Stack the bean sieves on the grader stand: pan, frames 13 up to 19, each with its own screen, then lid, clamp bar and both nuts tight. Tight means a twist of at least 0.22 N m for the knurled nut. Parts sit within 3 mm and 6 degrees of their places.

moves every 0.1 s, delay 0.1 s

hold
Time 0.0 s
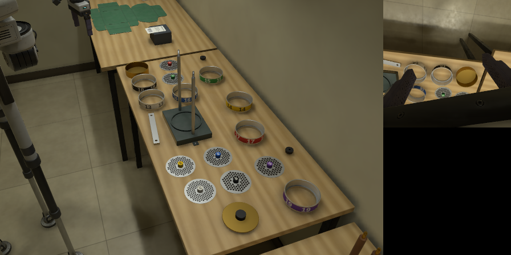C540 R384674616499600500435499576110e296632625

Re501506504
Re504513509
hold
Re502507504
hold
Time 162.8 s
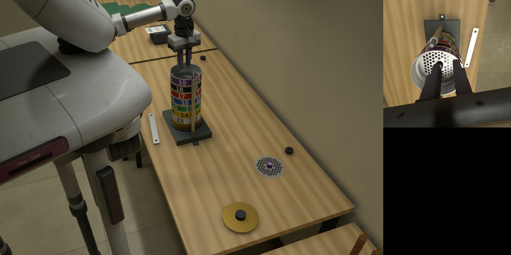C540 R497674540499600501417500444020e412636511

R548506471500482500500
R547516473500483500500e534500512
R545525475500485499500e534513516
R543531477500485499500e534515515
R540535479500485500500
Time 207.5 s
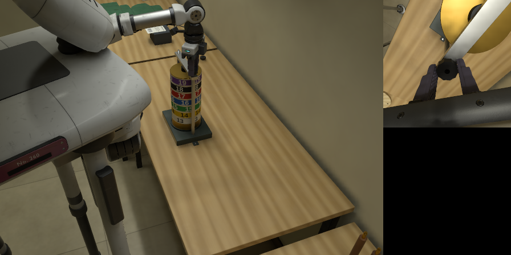C540 R502678536499600501537499593032e417633512

hold
hold
hold
R500500500500507500500
R500500500499518500500
R500500500499534500500
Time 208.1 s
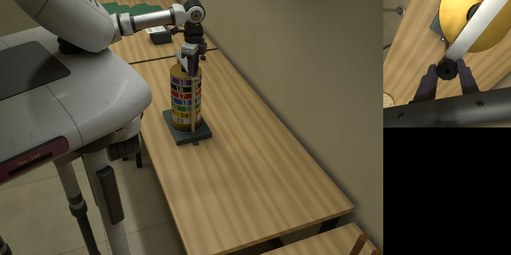C540 R502678536499600501543499590032e416633512

R500501500499547500500
R500501500499554500500
R500501500499556500500
R500501500500557501500e500505502
R500501500500557501500
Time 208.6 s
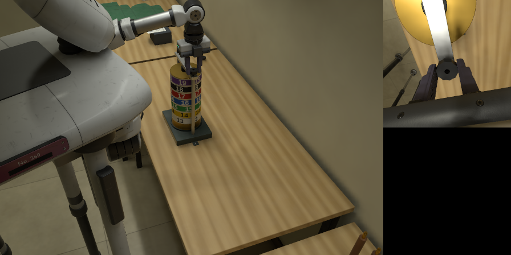C540 R503678536499600501597501526032e417641515

R500501500499557500500e499496498
R499501500499557501500
R499501500500556501500e500502501
R499501500500556500500e499500500
R499501500500556500500
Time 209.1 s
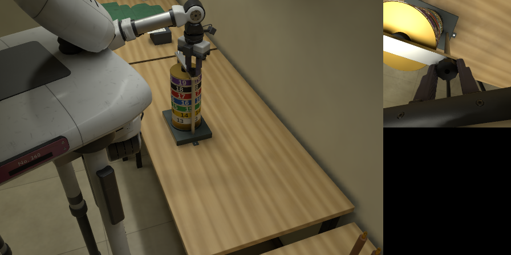C540 R503678536499600501574501432032e417641515

R499501500500557500500e501497499
R499501500499557500500e500498499
R499501500500557500500e499496498
R499501500500556500500e500500500
R499501500499556501500e500502501
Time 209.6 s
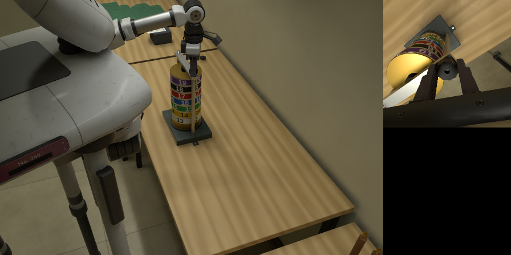C540 R503678536499600501482501402032e417640515

R499501500500557500500e501499500
R499501500499557500500
R499501500499557501500e500501500
R499501500500556500500e499499499
R499501500500556500500e500500500
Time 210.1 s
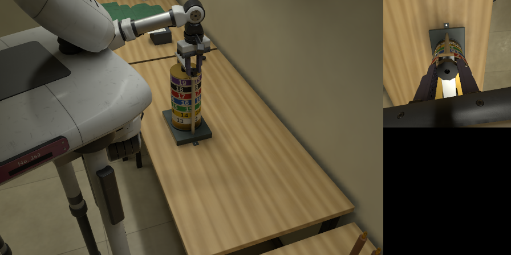C540 R503679536499600501407499462032e417641515

R499501500500557501500e501498500
R499501501500557501500e501502501
R499501500499555500500e501496499
R500501500499548501500e500497499
R500501500500538500500
